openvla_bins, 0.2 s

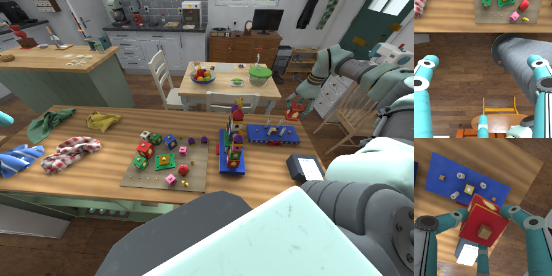R 453 -152 697, 5 56 83, 98 12 -14, 59, tips 0 -34 146, 34 19 150, -34 19 150. L -385 -2 183, 0 65 76, 90 -33 28, 142, tips 0 82 147, 71 -41 147, -71 -41 147. Base. Head -26 49. Camera 670, 0 -65 -76

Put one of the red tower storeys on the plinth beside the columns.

150 143 153 129 123 122 78 128 128 128 128 128 128 128 128 128 128 128 128 128 128 128 255 128 128 128 128 128 128 128 128 128 128 128 128 128 128
